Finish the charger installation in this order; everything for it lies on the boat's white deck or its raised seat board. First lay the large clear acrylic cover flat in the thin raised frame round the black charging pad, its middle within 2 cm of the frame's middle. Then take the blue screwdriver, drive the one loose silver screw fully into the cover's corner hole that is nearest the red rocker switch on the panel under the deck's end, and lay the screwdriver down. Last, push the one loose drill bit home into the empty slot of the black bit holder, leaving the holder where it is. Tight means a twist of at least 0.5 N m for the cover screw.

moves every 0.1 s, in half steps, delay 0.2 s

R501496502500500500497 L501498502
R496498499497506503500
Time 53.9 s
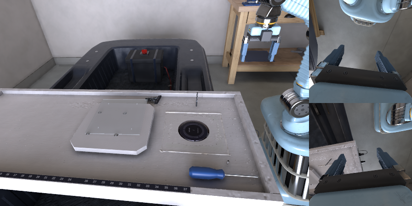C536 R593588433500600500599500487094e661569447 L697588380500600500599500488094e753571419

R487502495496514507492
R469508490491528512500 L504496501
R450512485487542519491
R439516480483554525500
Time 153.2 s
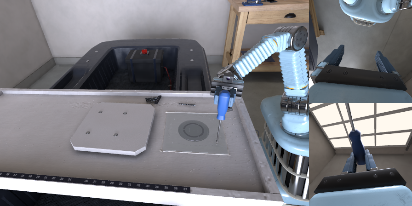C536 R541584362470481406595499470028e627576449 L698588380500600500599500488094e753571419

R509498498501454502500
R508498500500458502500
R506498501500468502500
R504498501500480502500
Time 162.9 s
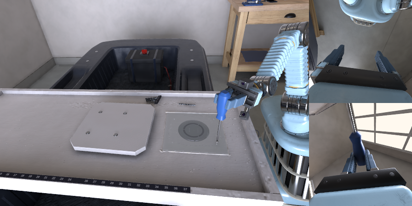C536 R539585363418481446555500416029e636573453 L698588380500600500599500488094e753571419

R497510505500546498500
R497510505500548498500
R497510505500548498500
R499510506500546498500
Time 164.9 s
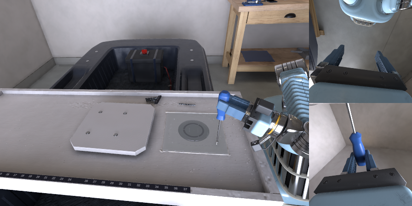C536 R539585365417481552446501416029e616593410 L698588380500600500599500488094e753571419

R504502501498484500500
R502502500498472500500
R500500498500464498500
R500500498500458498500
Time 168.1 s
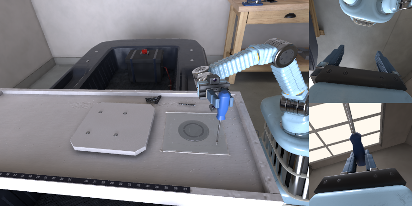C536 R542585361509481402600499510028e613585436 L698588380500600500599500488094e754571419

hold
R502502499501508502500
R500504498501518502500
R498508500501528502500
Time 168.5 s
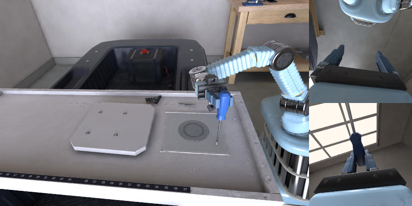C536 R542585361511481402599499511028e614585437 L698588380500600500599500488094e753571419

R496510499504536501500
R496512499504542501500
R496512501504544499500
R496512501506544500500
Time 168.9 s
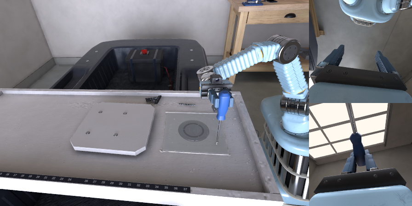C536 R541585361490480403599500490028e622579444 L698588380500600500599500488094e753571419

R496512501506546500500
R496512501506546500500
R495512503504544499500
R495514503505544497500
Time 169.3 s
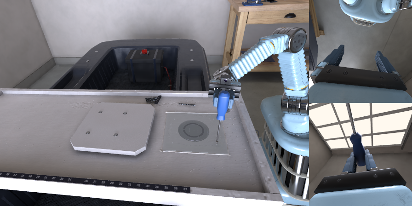C536 R540585362462480410592500461028e631575453 L698588380500600500599500488094e753571419

R495514503505546497500
R496514501505546497500
R496514501505544497500
R495514503505544497500
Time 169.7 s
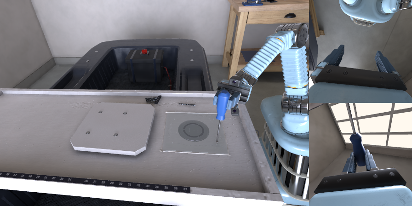C536 R540585362437480425577500436029e635574456 L698588380500600500599500488094e753571419

R495512503503546497500
R497512505503546497500
R497512505502546499500
R497512505502546499500
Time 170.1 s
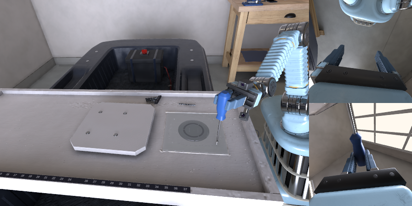C536 R539585363418481446555500416029e636573453 L698588380500600500599500488094e753571419

R495512505500546498500
R497510505500546498500
R497510505500548498500
R499510506500548498500
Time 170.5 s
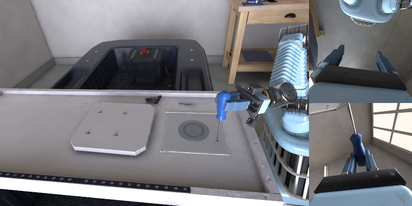C536 R539586363406481473528500404029e631575445 L698588380500600500599500488094e753571419

R499510506500546498500
R499510506500546498500
R500508506500548498500
R500508506500548498500e463538427
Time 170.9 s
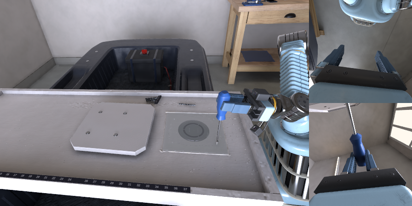C536 R539586364402481501499500400029e625579434 L698588380500600500599500488094e753571419

R502508507500546498500
R502508507500546498500
R505508505500546500500
R505508503500540500500
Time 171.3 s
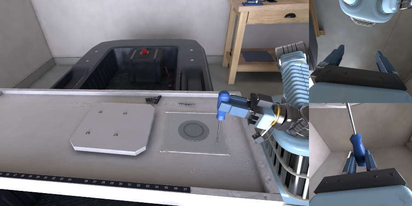C536 R539586365407481530469501405029e619586420 L698588380500600500599500488094e753571419

R505508503500532498500
R503508503499520498500
hold
hold
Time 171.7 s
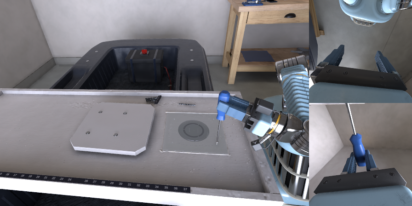C536 R539586365416480551448501415029e617592410 L698588380500600500599500488094e753571419

hold
R502504500500496498500
R502502500500486498500
R502500500498472500500
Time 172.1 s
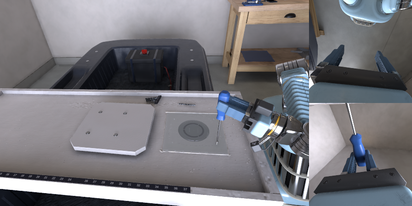C536 R539586365416480551448501414029e617592410 L698588380500600500599500488094e753571419

R502498500498462500500
R502498499500458500500
R502498499500458498500
R503498497500456498500
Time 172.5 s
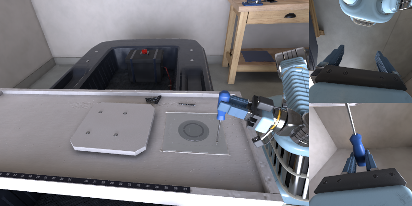C536 R539586365406480528471500404029e620584423 L698588380500600500599500488094e753571419

R502498499500456498500
R500498498500454498500
R501498496500454498500
R503498497502454499500
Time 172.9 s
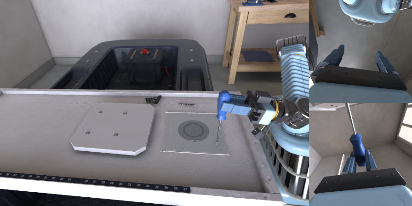C536 R539586364402480498502499400029e626578437 L698588380500600500599500488094e753571419

R503498497502452500500
R502500499500454500500
R502500499500454498500
R503500495502452499500
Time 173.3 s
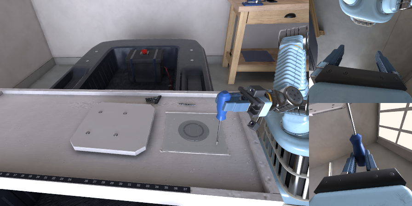C536 R539586363408480468533499406029e633574448 L698588380500600500599500488094e753571419

R505500495502452499500
R505500497502452500500
R505500497502452500500
R505500497502454500500
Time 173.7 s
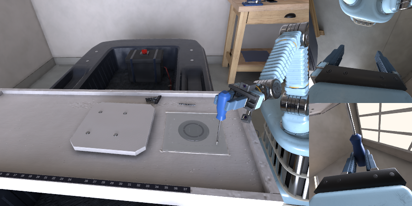C536 R540586363422480440561499421029e636573454 L698588380500600500599500488094e753571419

R505498497504454501500
R505498495504452501500
R507498496502450500500
R507498496501452502500
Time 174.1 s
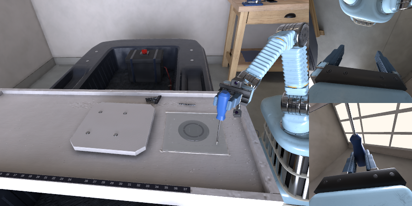C536 R540586362445481419583499444028e634574455 L698588380500600500599500488094e753571419

R509498496501452502500
R509498498501452502500
R509498498501452502500
R509498498501452502500
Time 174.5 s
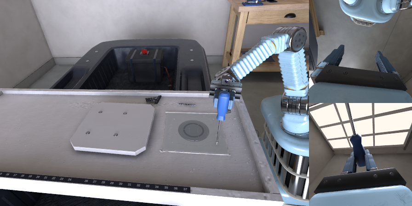C536 R541586362473481406596499473028e627576449 L698588380500600500599500488094e753571419

R509498498500452502500
R509498498499458504500
R506496500499468504500
R506498500499480504500
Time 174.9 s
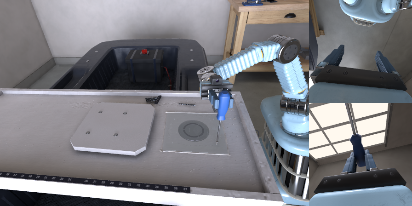C536 R541586361503481402600498503028e616583439 L698588380500600500599500488094e754571419

hold
hold
hold
R502502499501508502500
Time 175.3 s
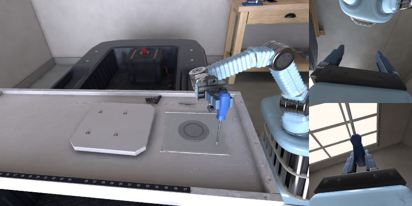C536 R542586362511481403599499511028e613586436 L698588380500600500599500488094e754571419

R500504498501518502500
R499506498504528501500
R497510497504536501500
R496510499504542501500
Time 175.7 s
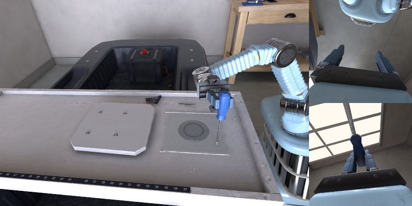C536 R541586361500481402600499500028e617582439 L698588380500600500599500488094e753571419

R496510501504544501500
R496510501504544499500
R496512501504544499500
R498512501506544500500
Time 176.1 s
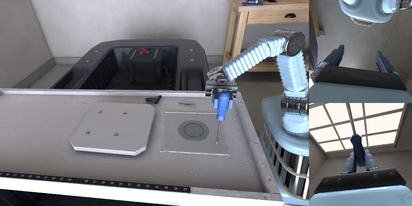C536 R540586362472480406596499471028e627576449 L698588380500600500599500488094e753571419

R498512501506544500500
R496512501504544499500
R496512501505544497500
R496512501505546497500
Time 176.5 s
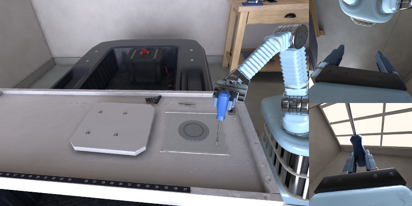C536 R540586362446480418583500445029e633574455 L698588380500600500599500488094e753571419

R497512503505546497500
R497512503502546499500
R497512503503544497500
R495510505503546497500
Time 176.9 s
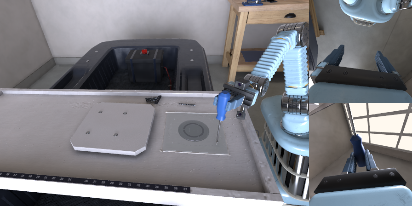C536 R540586362424481437564500423029e636573455 L698588380500600500599500488094e753571419

R495510505503546497500
R495510505500548498500
R497510505500546498500
R497508505500546498500
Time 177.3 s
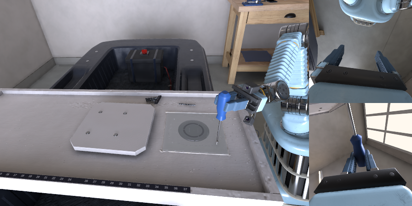C536 R539586363409481462538501408029e633574450 L698588380500600500599500488094e753571419

R498508508500546498500
R498508508500548498500
R499508506500548500500
R500508506500548500500
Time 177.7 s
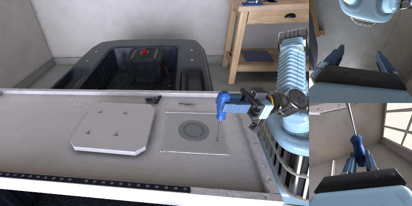C536 R539586364402481490510500400029e628576440 L698588380500600500599500488094e753571419

R500506506500546500500
R502506507500546498500e465538427
R502506507500548498500
R502506507500548498500
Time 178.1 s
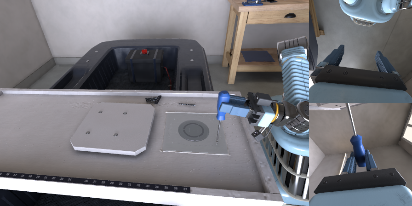C536 R539586365404481519480501402029e622582427 L698588380500600500599500488094e753571419

R505506505500546500500
R505506505500540500500
R505506505500532500500
R505504503500520500500
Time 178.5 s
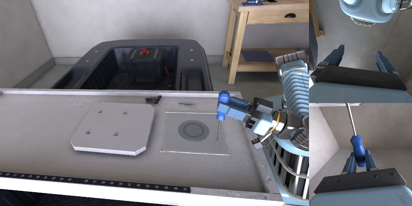C536 R539587365413481546453501412029e617590413 L698588380500600500599500488094e753571419

hold
R501504502499506498500
R501504502
hold
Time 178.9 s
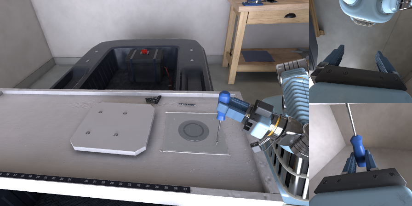C536 R539587366417481552447501415029e617593409 L698588380500600500599500488094e753571419

hold
R504504501500494500500
R506502501500484500500
R504502501498472500500
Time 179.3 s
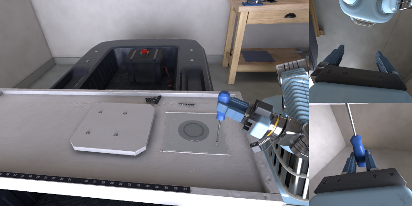C536 R539587365416480551448501414029e617592410 L698588380500600500599500488094e753571419

R502500500500464498500
R500500498500458498500
R500500498500458498500
R500500498500456498500
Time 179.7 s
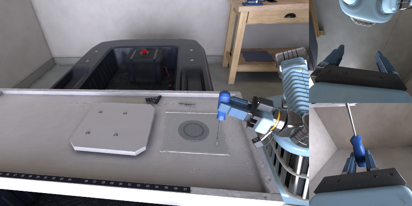C536 R539587365406480528471500404029e620584423 L698588380500600500599500488094e753571419

R500500498500456498500
R503500497500454498500
R503500497502454499500
R503502497502454499500
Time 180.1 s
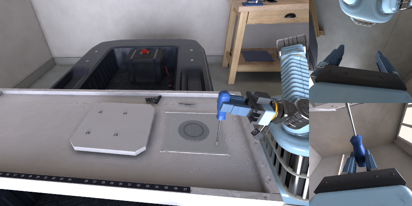C536 R539587364402480498502499400029e626578437 L698588380500600500599500488094e753571419

R503500497502454499500
R503502497502454499500
R503500497502452499500
R503500497502452499500
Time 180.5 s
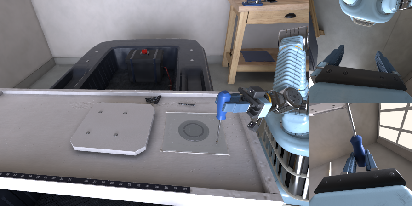C536 R539587363407480468533499405028e633574448 L698588380500600500599500488094e753571419

R503500497502452499500
R505500497502452499500
R505500497502454499500
R505500497502454500500
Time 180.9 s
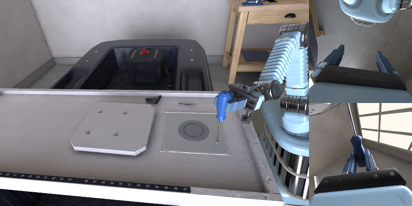C536 R540587363422480440561499421028e636573454 L698588380500600500599500488094e753571419

R505500497502452500500
R507500498503452503500
R507500496503452503500
R507500496501452502500
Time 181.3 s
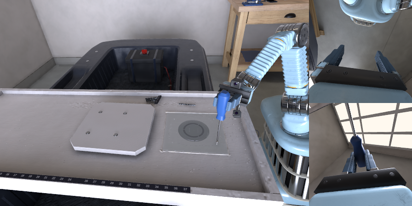C536 R540587362445480419583499444028e634574456 L698588380500600500599500488094e753571419

R507500496501450502500
R507500496501450502500
R509498496501452502500
R509498498501452502500
